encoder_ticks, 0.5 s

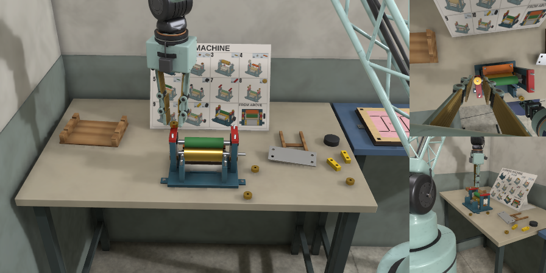R joints 47 36 98 0 45 58, 576 -574 986, 1 0 -100, -97 25 -1, 33. Torso joints 98. Base. Camera 468 509 1627, 1 -84 -55, -100 -2 1
2577,2463,3162,2051,2564,2705,33,98,0,0,2048

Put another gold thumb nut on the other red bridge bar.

2602,2423,3208,2052,2562,2456,33,98,0,0,2048
